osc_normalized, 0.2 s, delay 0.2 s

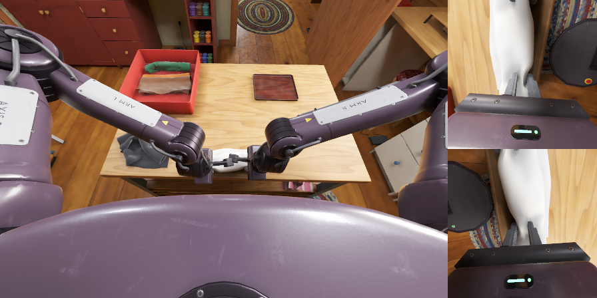R 330 -92 27, 31 14 -94, 95 -1 31, 23. L 318 50 26, 31 -14 -94, -95 0 -31, 20. Base. Head 0 63. Camera 97 0 603, 46 0 -89, 0 -100 0

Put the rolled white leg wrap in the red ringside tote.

[0.007, 0.001, 0.092, -0.012, 0.057, 0.001, 0.71, 0.017, 0.003, 0.092, 0.006, 0.055, 0.000, 0.76, 0.000, 0.000, 0.000, 0.000, 0.000]
